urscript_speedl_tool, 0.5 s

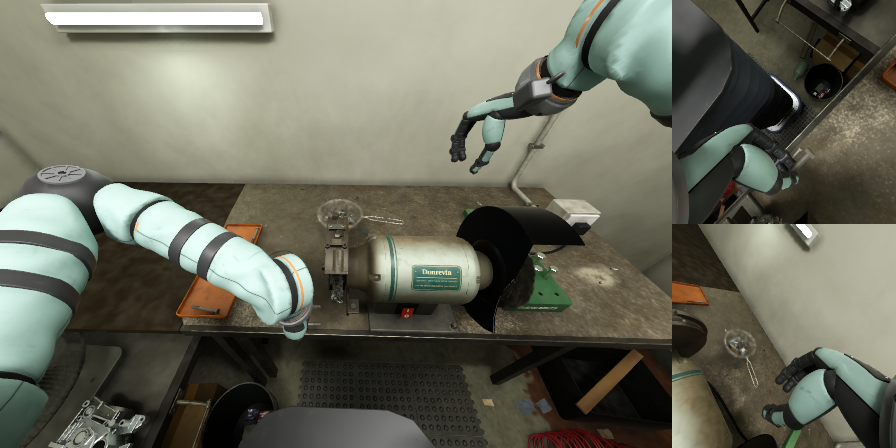R 219 179 347, 0 100 0, -27 0 96, 28, tips 13 19 104, 18 60 106, 3 59 105. L -73 451 224, 6 67 74, -3 -74 67, 3, tips 12 -31 104, 18 -46 106, 4 -47 106. Base. Head 2 40. Camera 552, 0 68 73, 100 0 0

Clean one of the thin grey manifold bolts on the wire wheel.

speedl(in_tool([-0.001, 0.000, 0.000, 0.00, 0.00, 0.00]), a=5) # right
rq_move(166) # right
set_thumb([0.000, 0.000, 0.000]) # right
set_index([0.000, 0.000, 0.000]) # right
set_middle([0.000, 0.000, 0.000]) # right
speedl(in_tool([-0.079, -0.002, -0.002, -0.39, -0.11, 0.18]), a=5) # left
rq_move(255) # left
set_thumb([0.000, 0.000, 0.000]) # left
set_index([0.000, 0.000, 0.000]) # left
set_middle([0.000, 0.000, 0.000]) # left
set_base([0.000, 0.000, 0.000])
set_head([0.00, 0.00])
